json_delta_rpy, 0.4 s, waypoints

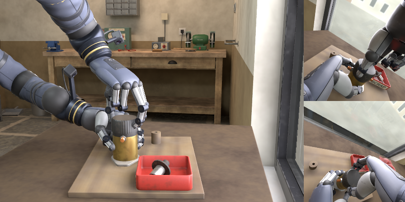R 551 -104 102, 1 1 -100, 69 -72 0, 48, tips 11 14 124, 25 76 125, 7 78 125, -10 43 56, -22 42 51. L 552 -99 47, 24 -87 -44, -96 -27 0, 44, tips 14 -13 124, 24 -72 126, 6 -73 126, -10 -43 56, -22 -42 51. Base. Camera 455 -841 294, 20 96 -20, 98 -21 -1

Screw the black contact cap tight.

{"right": {"position": {"x": -0.4, "y": -2.0, "z": -2.0}, "rotation": {"roll": -0.3, "pitch": 0.0, "yaw": -9.8}, "grip": 0.36, "thumb": {"thumb_x": 10.0, "thumb_y": 35.0, "thumb_z": -9.0}, "index": {"index_x": -3.0, "index_y": -15.8, "index_z": -3.1}, "middle": {"middle_x": -1.2, "middle_y": -17.9, "middle_z": -4.9}, "ring": {"ring_x": -0.1, "ring_y": 0.3, "ring_z": -0.3}, "little": {"little_x": 0.4, "little_y": 0.0, "little_z": 0.1}}, "left": {"position": {"x": -0.7, "y": 0.4, "z": 0.2}, "rotation": {"roll": 0.1, "pitch": 0.1, "yaw": 0.4}, "grip": 0.31, "thumb": {"thumb_x": 3.1, "thumb_y": -34.4, "thumb_z": -8.8}, "index": {"index_x": -1.8, "index_y": 15.8, "index_z": -4.1}, "middle": {"middle_x": -0.3, "middle_y": 18.0, "middle_z": -6.9}, "ring": {"ring_x": -0.2, "ring_y": 0.6, "ring_z": -0.1}, "little": {"little_x": 0.5, "little_y": 0.5, "little_z": 0.3}}, "base": {"forward": 0.3, "left": 0.0, "turn_left": 0.0}}
